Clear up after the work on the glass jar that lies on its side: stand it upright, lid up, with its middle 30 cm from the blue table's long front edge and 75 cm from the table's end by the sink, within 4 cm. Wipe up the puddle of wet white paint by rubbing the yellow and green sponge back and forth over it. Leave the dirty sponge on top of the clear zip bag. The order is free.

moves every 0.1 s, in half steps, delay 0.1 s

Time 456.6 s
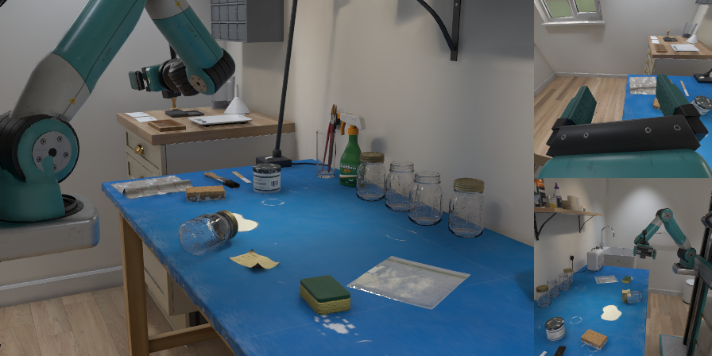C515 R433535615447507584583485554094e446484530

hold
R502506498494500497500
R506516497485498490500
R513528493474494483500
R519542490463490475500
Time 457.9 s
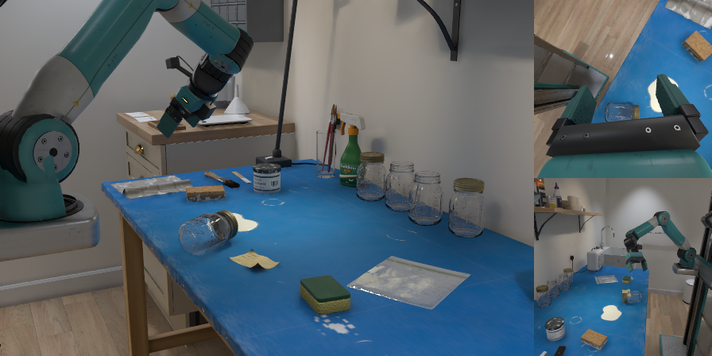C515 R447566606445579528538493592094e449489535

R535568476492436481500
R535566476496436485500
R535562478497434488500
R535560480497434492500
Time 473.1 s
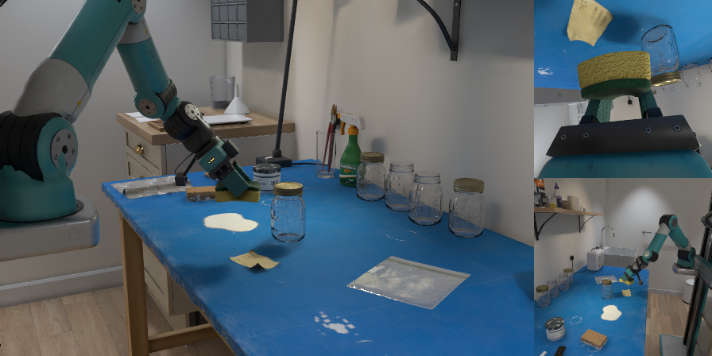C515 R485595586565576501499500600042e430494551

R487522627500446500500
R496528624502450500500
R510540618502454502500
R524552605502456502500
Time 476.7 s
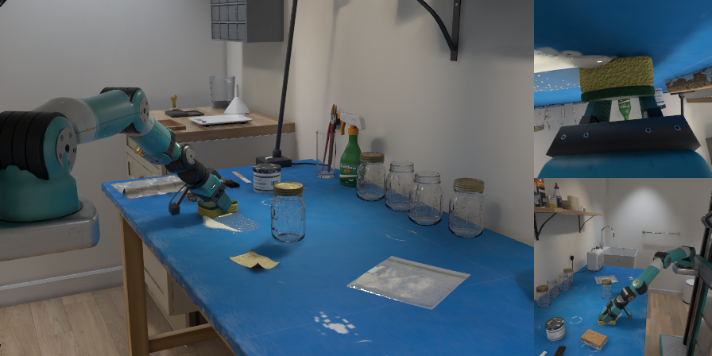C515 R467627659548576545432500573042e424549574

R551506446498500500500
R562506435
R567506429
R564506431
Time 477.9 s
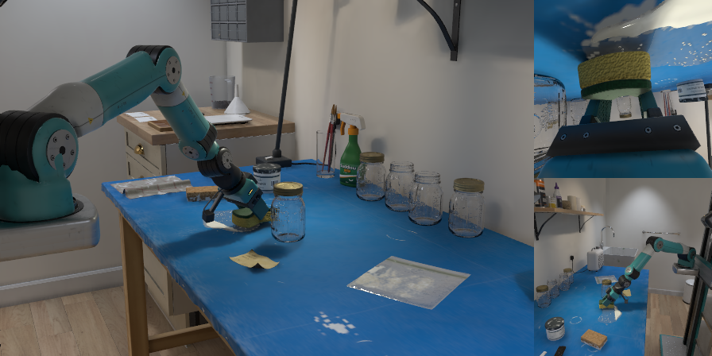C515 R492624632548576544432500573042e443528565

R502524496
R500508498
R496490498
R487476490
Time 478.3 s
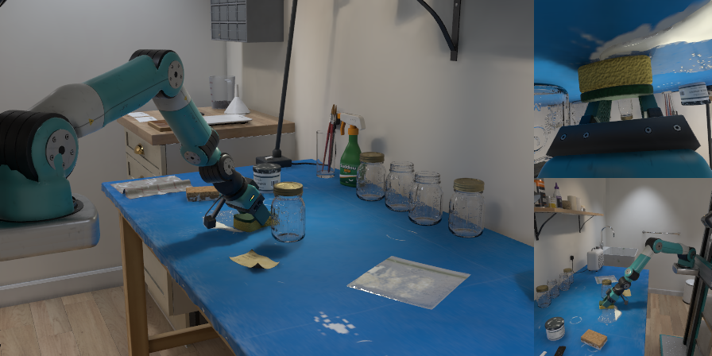C515 R493626631548576544432500573042e444530565

R461478469
R439492455
R450516464
R474530481
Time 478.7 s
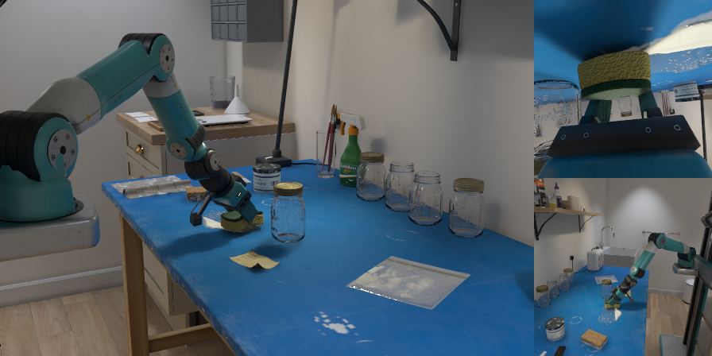C515 R484624625548576544432500573042e440522564

R491526495
R492510501
R484508512
R473506525
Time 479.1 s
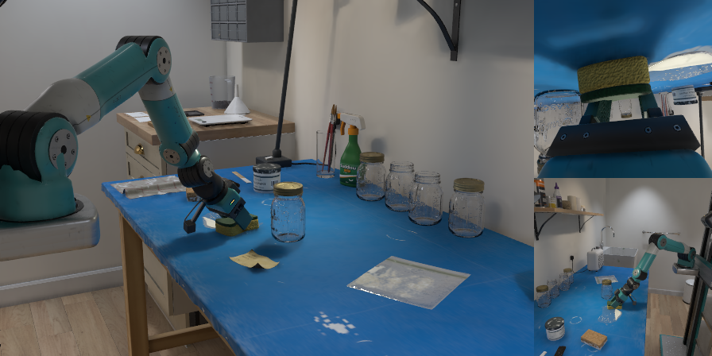C515 R481627624548575544432500573042e438523566

R457506541
R448506552
R445506558
R445506558
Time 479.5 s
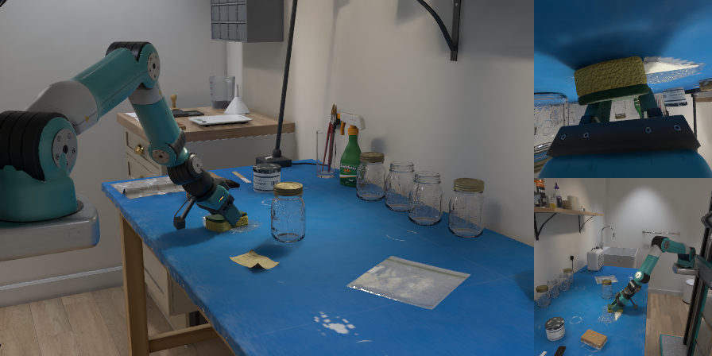C515 R473627632549576544432501574042e432526568

R454504549
R461502538
R475488523
R482474520
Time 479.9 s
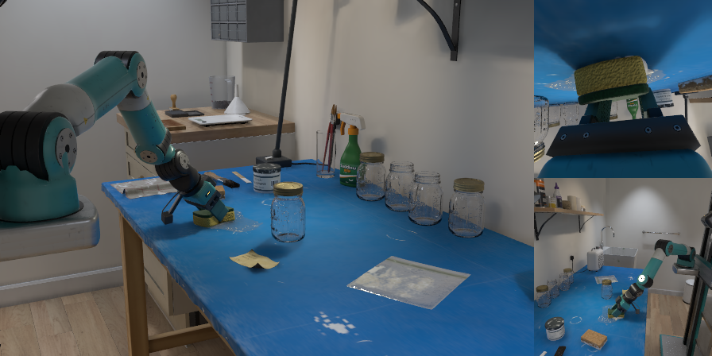C515 R465627641548576544432501573042e425531571

R470476535
R456492549
R463518540
R482530520
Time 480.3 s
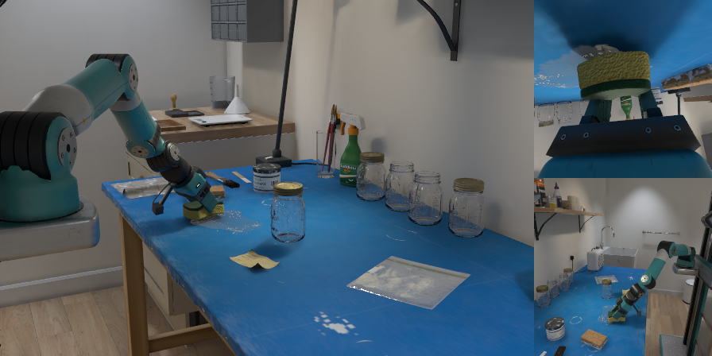C515 R457624649548576544432500573042e420532572

R496524504
R500510498
R505508493
R510508487
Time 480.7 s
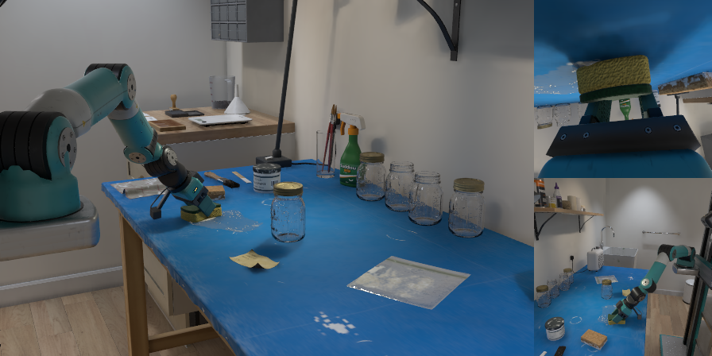C515 R457627650548576544432500573042e418537574

R521506476
R535506462
R553506446
R562506435
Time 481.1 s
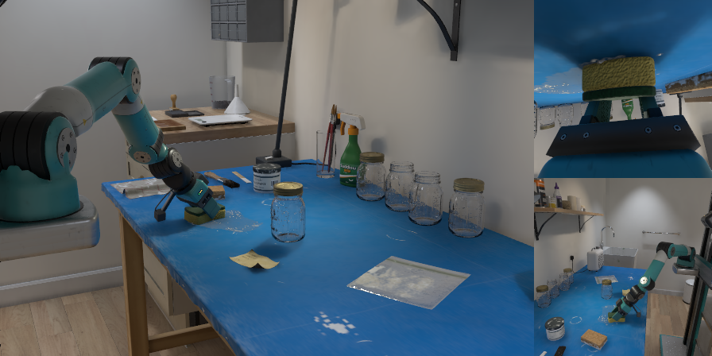C515 R461627645548576545432499573042e421534573

R566506431
R564506431
R556506438
R544502451
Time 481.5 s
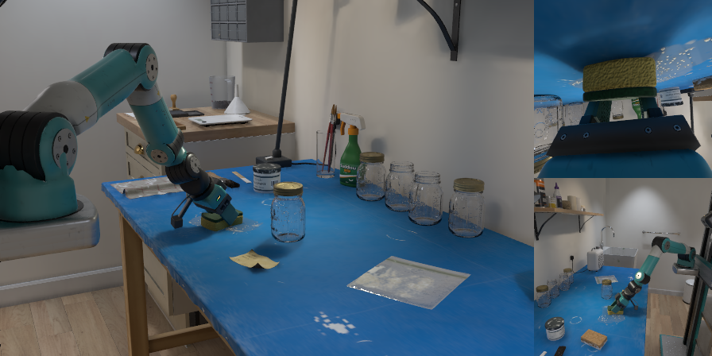C515 R474627632547576545432499573042e431527569

R528488469
R518474482
R518478480
R528494469
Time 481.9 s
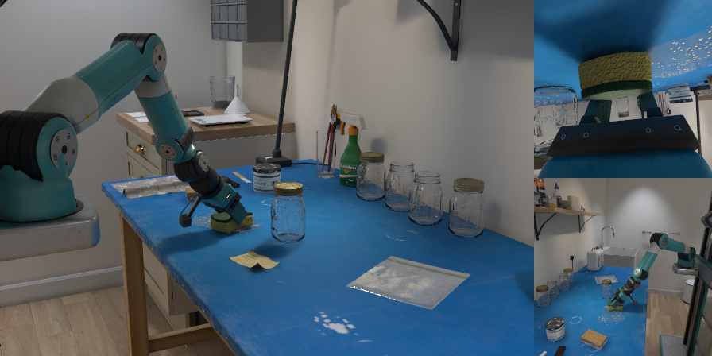C515 R479623626548576544432500573042e436522566

R525516475
R515530490
R515522510
R525510523
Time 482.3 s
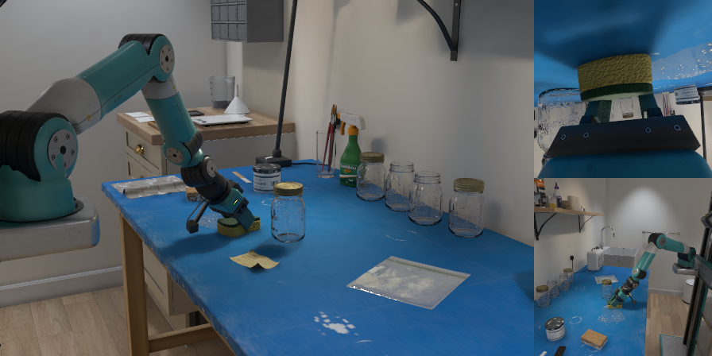C515 R484627622548576544432500573042e440522564

R538508537
R545506544
R545504544
R534504534
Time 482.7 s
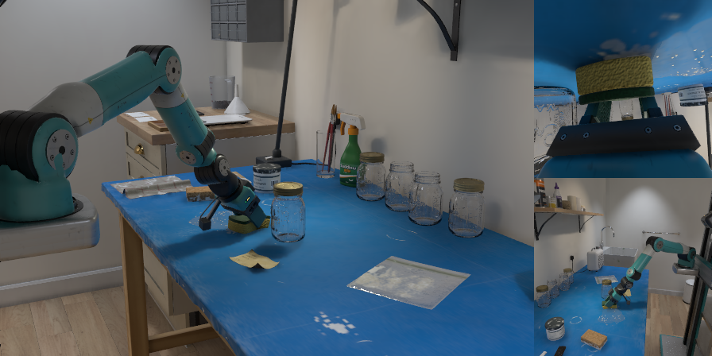C515 R491627630548576544432500573042e443528565

R522506521
R509504507
hold
hold
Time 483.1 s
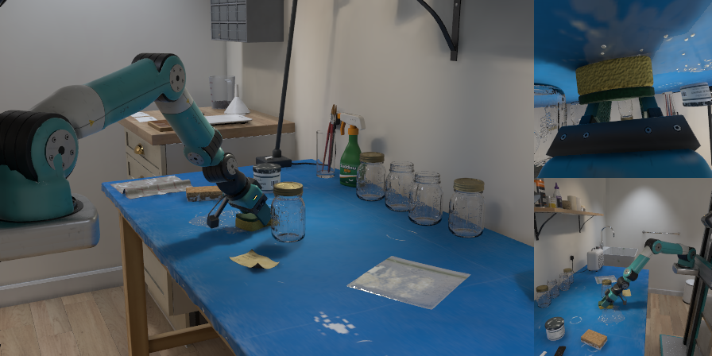C515 R494627633548576544432500573042e445532565

hold
R489504491
R475504477
R460506463
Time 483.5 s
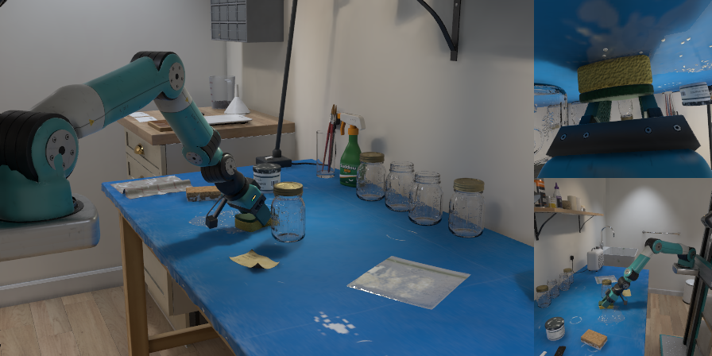C515 R493627632548576544432500573042e444531565

R451506456
R451506456
R462506467
R484506496
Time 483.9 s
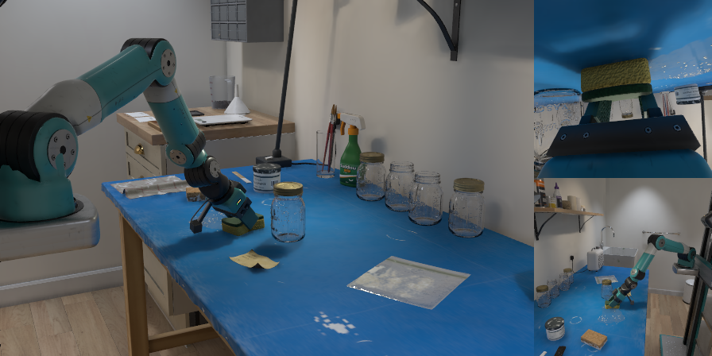C515 R484627624548575545432500573042e440525565

R503506527
R516506552
R524504567
R525504563
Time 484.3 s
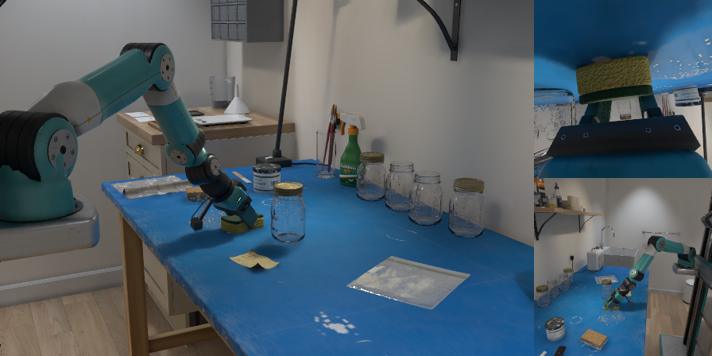C515 R486627630548576544432501574042e439527566

R516504550
R488504521
R456504495
R428504478
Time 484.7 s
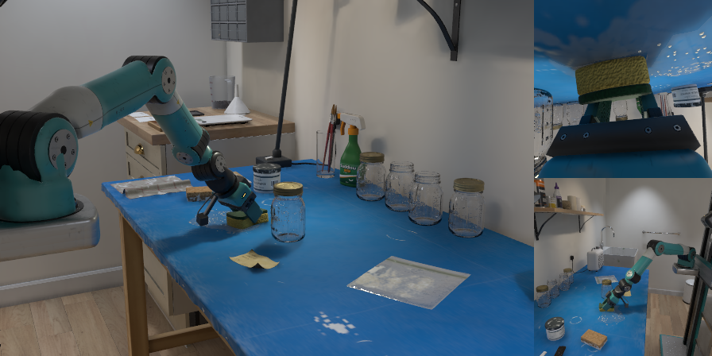C515 R486627637548576544432501573042e439533568

R413506468
R419506468
R438506479
R473506509
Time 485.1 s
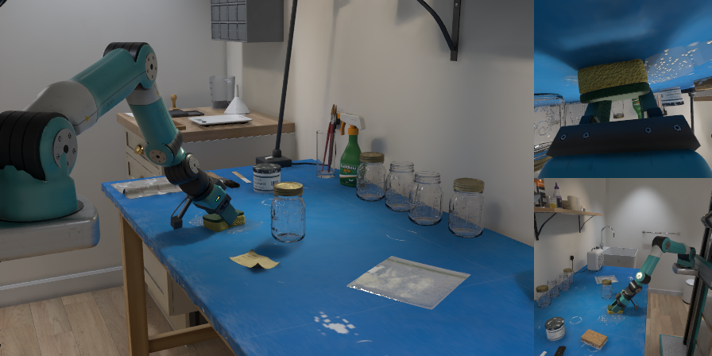C515 R471627632548575545432500573042e430527569

R509506543
R532506574
R544504590
R542504585
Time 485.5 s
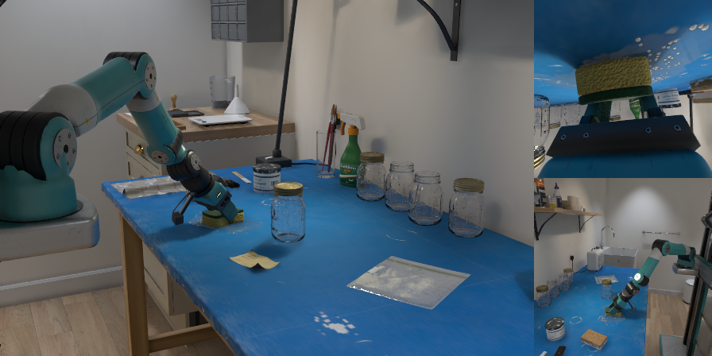C515 R473627642548576543432501574042e429531570

R529504566
R497504528
R461504489
R427504467
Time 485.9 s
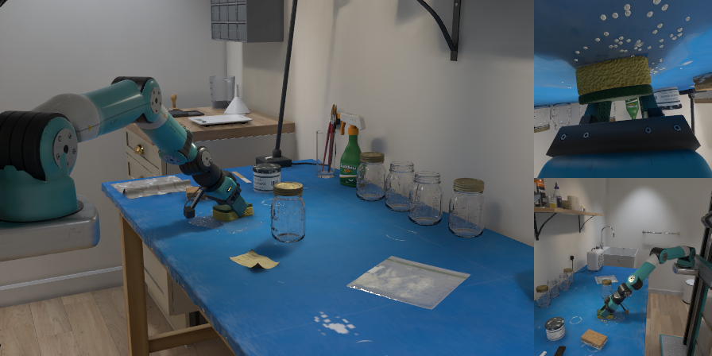C515 R477627652548576544432501574042e431544572

R413506456
R419506456
R435506466
R476506499
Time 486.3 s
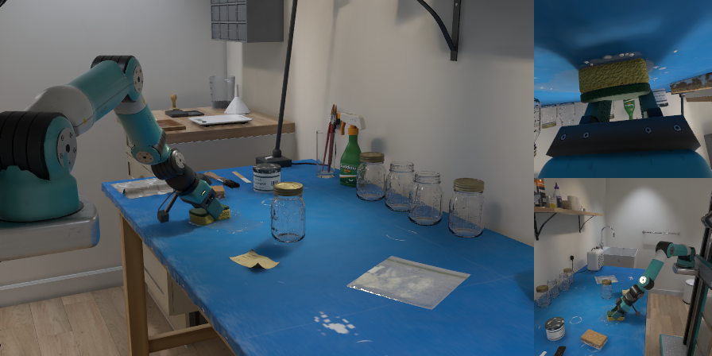C515 R461627644548575545432500573042e422533572

R514506534
R541506561
R555506579
R552504571
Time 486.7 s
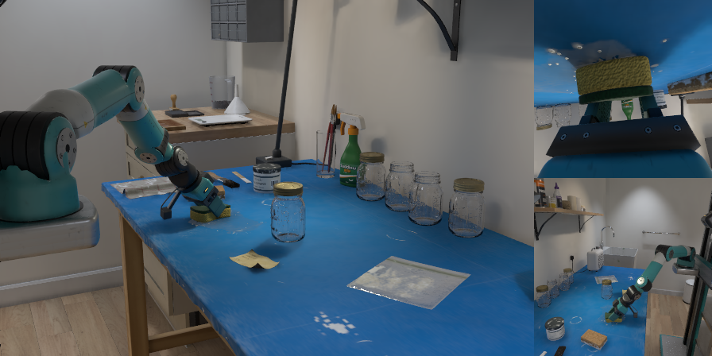C515 R465627652548576543432501573042e423538573

R540504555
R506504517
R470506480
R441504453
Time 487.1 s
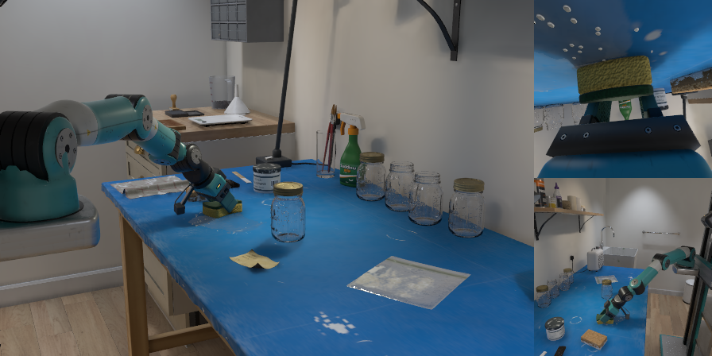C515 R469627660548576544432500573042e426553574

R426506441
R428506443
R447506456
R489506487
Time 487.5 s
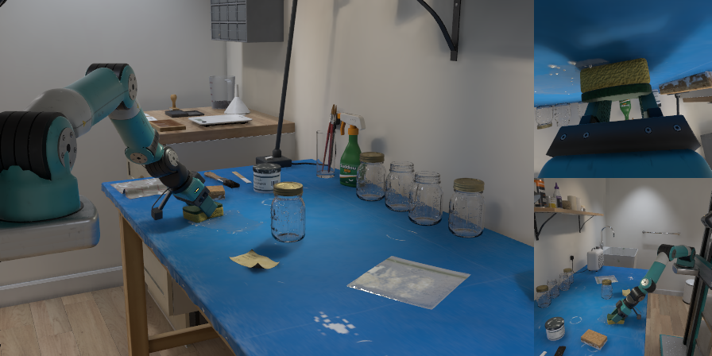C515 R456627649548575545432500573042e419537573

R530506516
R562506537
R581504548
R575504545
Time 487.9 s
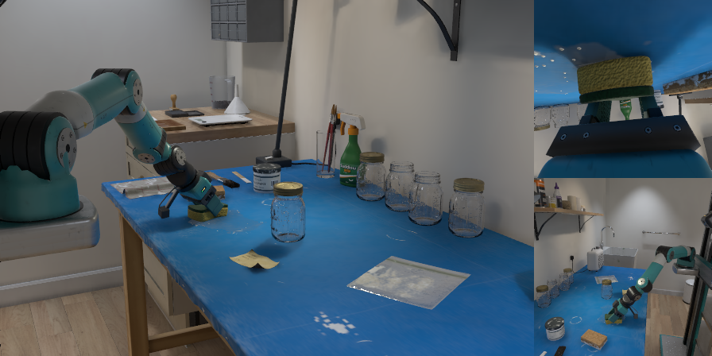C515 R463627654548576544432500573042e421540574

R561506533
R523506497
R489504458
R464506427
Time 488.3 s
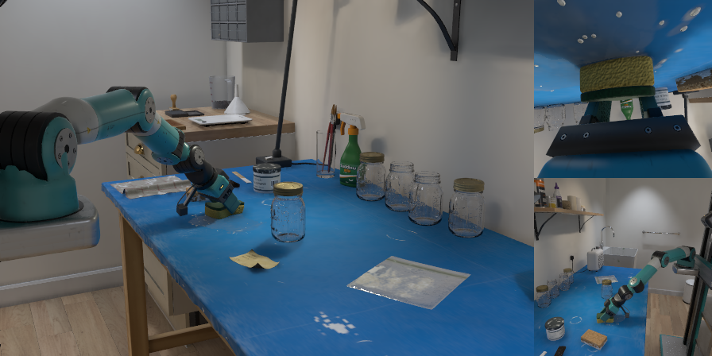C515 R472627657548576545432500573042e428549573

R454506412
R454506414
R466506432
R503506472
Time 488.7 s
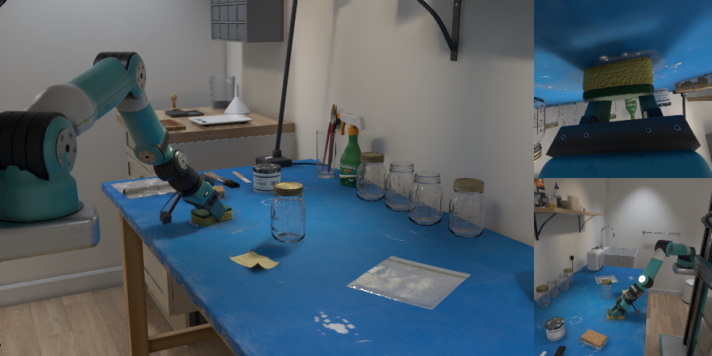C515 R463627641548575545432500573042e424531572

R541506507
R575506529
R590504539
R586506536
